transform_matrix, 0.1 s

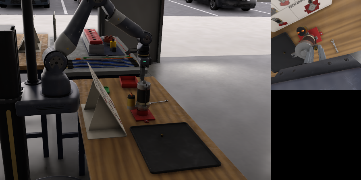R 526 45 212, 0 0 -100, 11 99 0, 17. Base. Camera 40 -1538 783, 26 90 -36, 97 -26 4
matrix: -0.994 0.113 -0.004 0.526 0.113 0.994 -0.001 0.045 0.004 -0.001 -1.000 0.212; gripper: 0.017
base: 0.000 0.000 0.000

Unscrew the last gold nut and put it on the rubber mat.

matrix: -0.834 0.552 -0.004 0.526 0.552 0.834 0.001 0.045 0.004 -0.002 -1.000 0.213
